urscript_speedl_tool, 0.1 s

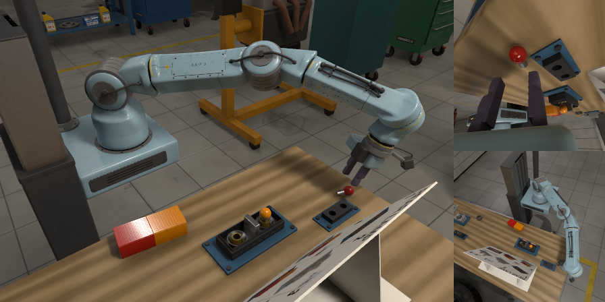R 308 547 646, -33 94 -6, 18 0 -98, 34. Base. Camera 606, -1 58 82, 100 1 0

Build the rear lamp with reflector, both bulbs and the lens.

speedl(in_tool([0.000, 0.000, 0.000, 0.00, 0.00, 0.00]), a=5)
rq_move(135)
set_base([-0.007, 0.000, 0.00])
